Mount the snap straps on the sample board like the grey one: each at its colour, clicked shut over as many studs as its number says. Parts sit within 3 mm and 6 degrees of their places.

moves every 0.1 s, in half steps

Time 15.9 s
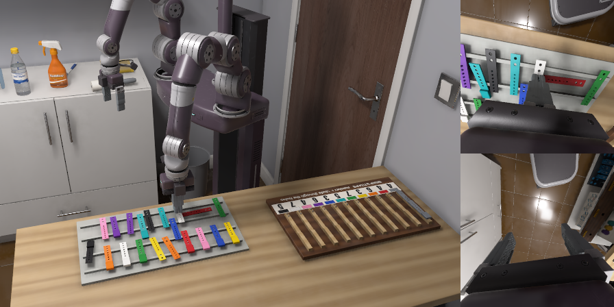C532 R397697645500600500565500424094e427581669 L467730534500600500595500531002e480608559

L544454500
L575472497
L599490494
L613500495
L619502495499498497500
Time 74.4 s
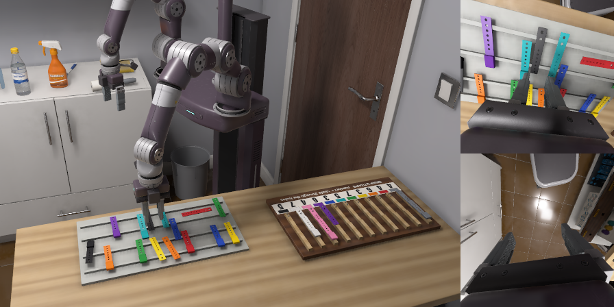C532 R397697645500600500565500424094e428581670 L448724515501600500594499533032e473615555

L392500484
L397502486
L415508489
L442514492
L470516496
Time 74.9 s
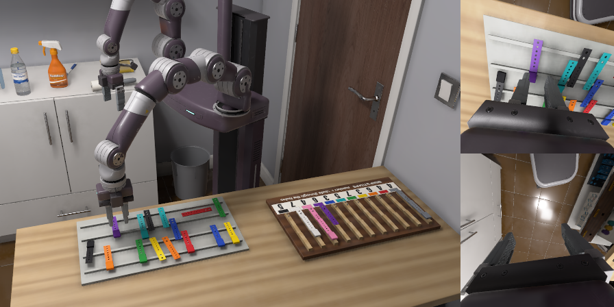C532 R397697645500600499565500424094e428581670 L425726511501600501594499533032e461627554

L490512499
L498506499
hold
hold
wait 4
L503498503
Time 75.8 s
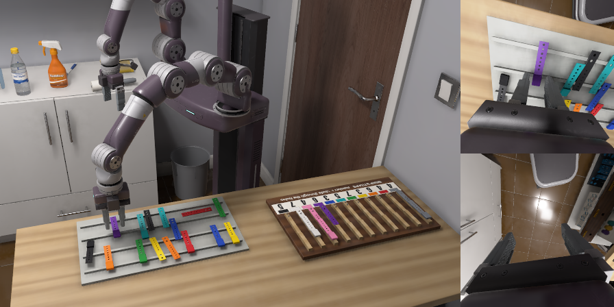C532 R397697645500600499565500424094e428581670 L423728511500600500594500533032e460630554

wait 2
L502498501
hold
L502500501
L504508493500498500500
L507518485
